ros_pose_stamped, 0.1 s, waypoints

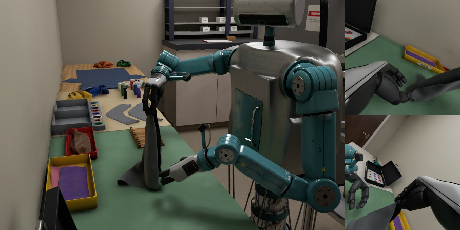R 472 -13 263, 26 33 -91, 56 71 42, 0, tips 14 43 125, 25 49 125, 4 48 126. L 441 90 93, 17 -86 -47, -87 -36 34, 25, tips 15 -27 125, 21 -67 125, 4 -67 125. Base. Camera 701 1020 589, -27 -91 -31, -96 28 0
right_pose: {position: {x: 0.4716, y: -0.0128, z: 0.2630}, orientation: {x: 0.321, y: 0.922, z: 0.204, w: 0.070}}
right_gripper: {position: 0.0000}
right_thumb: {thumb_x: 0.0144, thumb_y: 0.0427, thumb_z: 0.1251}
right_index: {index_x: 0.0246, index_y: 0.0487, index_z: 0.1252}
right_middle: {middle_x: 0.0037, middle_y: 0.0478, middle_z: 0.1257}
left_pose: {position: {x: 0.4407, y: 0.0904, z: 0.0934}, orientation: {x: 0.756, y: -0.406, z: 0.326, w: 0.396}}
left_gripper: {position: 0.0247}
left_thumb: {thumb_x: 0.0152, thumb_y: -0.0271, thumb_z: 0.1245}
left_index: {index_x: 0.0212, index_y: -0.0670, index_z: 0.1252}
left_middle: {middle_x: 0.0040, middle_y: -0.0666, middle_z: 0.1253}
base: {forward: 0.0000, left: 0.0000, turn_left: 0.000}

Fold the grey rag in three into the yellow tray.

right_pose: {position: {x: 0.4707, y: -0.0123, z: 0.2632}, orientation: {x: 0.321, y: 0.922, z: 0.204, w: 0.070}}
right_thumb: {thumb_x: 0.0172, thumb_y: 0.0643, thumb_z: 0.1160}
right_index: {index_x: 0.0196, index_y: 0.0359, index_z: 0.1198}
right_middle: {middle_x: 0.0046, middle_y: 0.0394, middle_z: 0.1211}
left_pose: {position: {x: 0.4397, y: 0.0897, z: 0.0942}, orientation: {x: 0.754, y: -0.412, z: 0.324, w: 0.396}}
left_gripper: {position: 0.0245}
left_thumb: {thumb_x: 0.0154, thumb_y: -0.0269, thumb_z: 0.1246}
left_index: {index_x: 0.0211, index_y: -0.0665, index_z: 0.1251}
left_middle: {middle_x: 0.0041, middle_y: -0.0670, middle_z: 0.1253}
base: {forward: 0.0000, left: 0.0002, turn_left: 0.000}
